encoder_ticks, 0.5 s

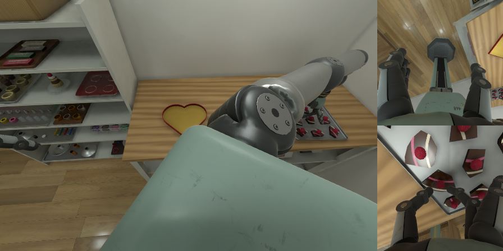R joints -65 71 -107 16 80 4 -37, -187 -808 856, -2 0 -100, -100 -5 2, 27, tips 0 -24 145, 23 101 130, 0 21 147, -23 101 130. L joints 148 19 -110 110 -71 51 -89, 407 48 1226, 0 0 -100, 0 -100 0, 126, tips 0 76 145, 23 -74 147, 0 -74 147, -23 -74 147. Torso joints 746. Base. Head -60 54. Camera 87 -66 1462, 29 -50 -81, -87 -50 0
1305,2859,825,2235,2963,2098,1625,27,0,-24,145,23,101,130,0,21,147,-23,101,130,3730,2259,802,3304,1245,2631,1038,126,0,76,145,23,-74,147,0,-74,147,-23,-74,147,746,0,0,2048,1364,2667

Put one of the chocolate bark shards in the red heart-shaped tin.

1304,2837,904,2211,2936,2171,1617,27,0,-23,145,23,103,129,0,22,147,-23,103,129,3730,2259,802,3304,1245,2631,1038,126,0,76,145,23,-74,147,0,-74,147,-23,-74,147,746,0,0,2048,1365,2667
